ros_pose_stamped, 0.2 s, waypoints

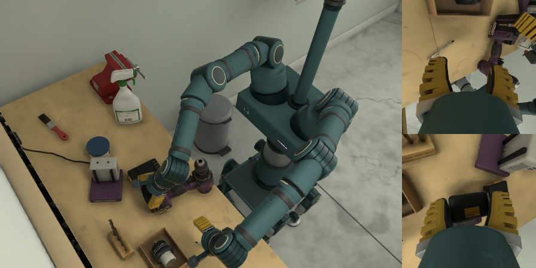R 739 3 113, 32 -38 -87, -20 -92 33, 64. L 685 238 127, -9 -60 -79, -10 -79 61, 65. Camera 998 565 1234, -39 -46 -80, -79 61 3
right_pose: {position: {x: 0.7392, y: 0.0030, z: 0.1133}, orientation: {x: 0.964, y: -0.070, z: 0.177, w: 0.185}}
right_gripper: {position: 0.0639}
left_pose: {position: {x: 0.6849, y: 0.2378, z: 0.1271}, orientation: {x: 0.944, y: -0.061, z: -0.027, w: 0.322}}
left_gripper: {position: 0.0645}

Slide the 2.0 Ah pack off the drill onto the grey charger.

right_pose: {position: {x: 0.7415, y: 0.0019, z: 0.1323}, orientation: {x: 0.964, y: -0.069, z: 0.177, w: 0.185}}
right_gripper: {position: 0.0540}
left_pose: {position: {x: 0.6848, y: 0.2379, z: 0.1271}, orientation: {x: 0.944, y: -0.061, z: -0.027, w: 0.322}}
left_gripper: {position: 0.0634}
